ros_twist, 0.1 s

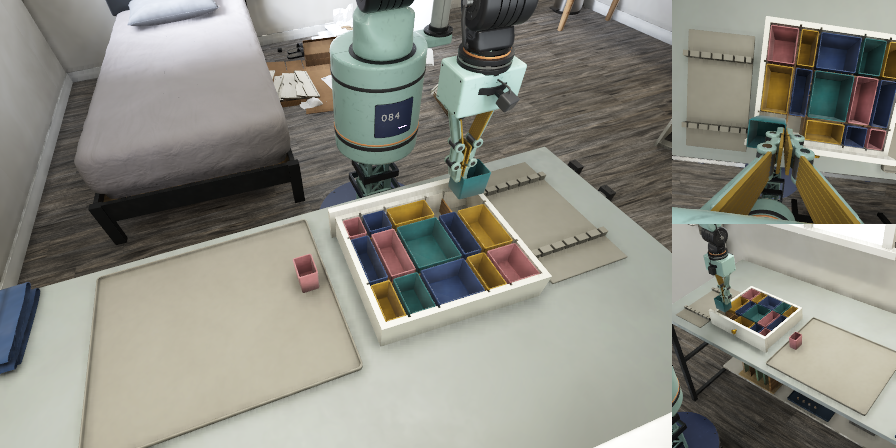R 529 -33 164, 0 1 -100, -3 -100 -1, 2. Camera 1055 -462 713, -64 18 -75, 32 95 -5

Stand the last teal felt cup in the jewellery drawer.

twist: {linear: {x: 0.000, y: -0.001, z: -0.046}, angular: {x: 0.00, y: 0.00, z: 0.00}}
gripper: {position: 0.000}
